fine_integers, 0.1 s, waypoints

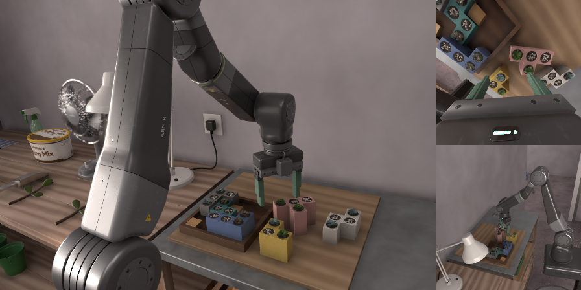R 495 -142 133, 0 1 -100, 66 -75 -1, 85. Camera -231 -343 567, 84 41 -36, 41 -91 -9
49473,-14170,13315,-29320,-11085,-41,8458

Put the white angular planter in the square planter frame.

52252,-21102,12937,-31002,-5183,-24,8458
